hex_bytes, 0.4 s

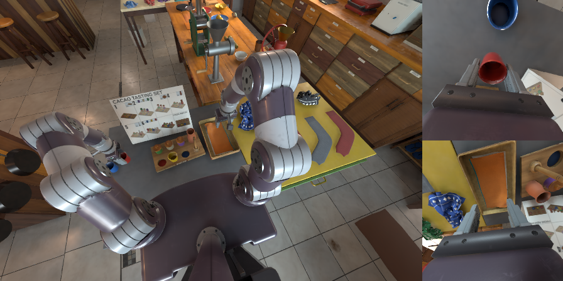R 66 613 449, -4 99 15, -96 0 -29, 60. L -504 752 307, -1 100 0, -37 -1 93, 55. Base. Camera 845, 0 87 49, 100 0 0

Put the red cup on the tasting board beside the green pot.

8008008008008008005BA5D66DF7ED800800800780800800800
